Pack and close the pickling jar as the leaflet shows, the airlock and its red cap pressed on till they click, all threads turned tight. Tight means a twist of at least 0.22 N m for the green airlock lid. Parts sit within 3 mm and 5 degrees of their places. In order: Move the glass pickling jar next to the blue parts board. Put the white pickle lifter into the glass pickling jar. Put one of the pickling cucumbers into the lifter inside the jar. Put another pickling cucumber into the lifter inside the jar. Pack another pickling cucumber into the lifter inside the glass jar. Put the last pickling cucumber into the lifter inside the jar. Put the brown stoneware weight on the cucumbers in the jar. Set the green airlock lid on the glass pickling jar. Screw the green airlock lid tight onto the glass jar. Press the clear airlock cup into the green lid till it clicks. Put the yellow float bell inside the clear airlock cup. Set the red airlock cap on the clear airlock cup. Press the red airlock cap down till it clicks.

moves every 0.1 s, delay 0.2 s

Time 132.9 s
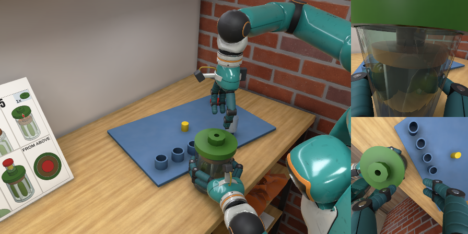C532 R536608430500600499492501600055t500464645i512535646m488536646e597553478 L529636413480503598598500520078t500546645i512451646m488450646e560641284

R520521555501520500500
R518519550500517500500
R515517542500514500500
R510517527501509500500
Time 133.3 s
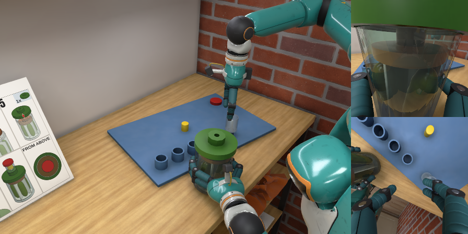C532 R546617454500600500521500598055t500464645i512535647m488536646e617547478 L529636413480503598598500520078t500546645i512451646m488450646e560641284

R505517513501505500500
R502510504
hold
R500500499
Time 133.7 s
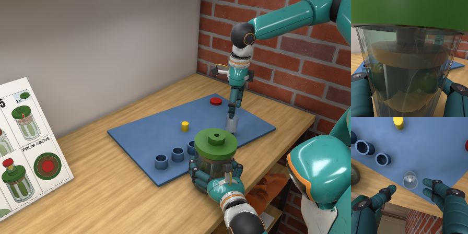C532 R549624464500600500533500594055t500464645i512535647m488536646e620546478 L529636413480503598598500520078t500546645i512451646m488450646e560641284

hold
hold
hold
R501506498t500502500i500498500m500498500 L500499500
R501512498499500500500t500510499i500492499m500493499 L500500500
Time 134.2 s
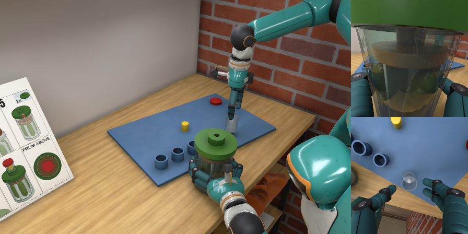C532 R549624464500600500533500594055t500464645i512535647m488536646e620546478 L529636413480503598598500520078t500546645i512451646m488450646e560641284

R501515498t500504500i500497500m500497500 L500501500
R500513499t500499500i500501500m500500501 L500502500
R500512499t500496501m500502501
R500511500 L501502499
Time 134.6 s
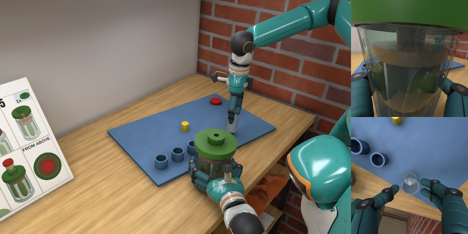C532 R550630463500600500533500594046t500469645i512531646m488532646e619549479 L529637414480503598598500520078t500546645i512451646m488450646e560641284

R500507500
hold
L500502498
hold
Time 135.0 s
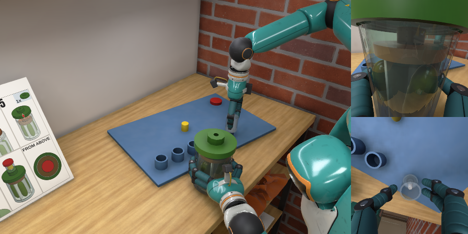C532 R549633463500600500533500594051t500466646i512533646m488533647e618551479 L529637414480503598598500520078t500546645i512451646m488450646e560641284

hold
hold
hold
R500498500
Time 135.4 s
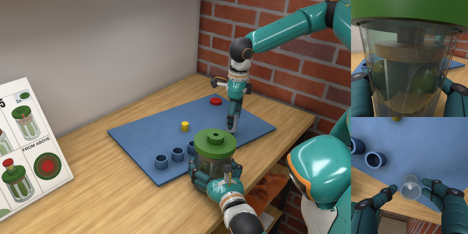C532 R549633463500600500533500594051t500466646i512534646m488533647e618551479 L529637414480503598598500520078t500546645i512451646m488450646e560641284

hold
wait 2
Rt500505500i500495500m500495500 Lt500480499i500519499m500518499
Lt500501500i500500501m500500501
Rt500505500m500494500 Lt500501500i500499500m500499500
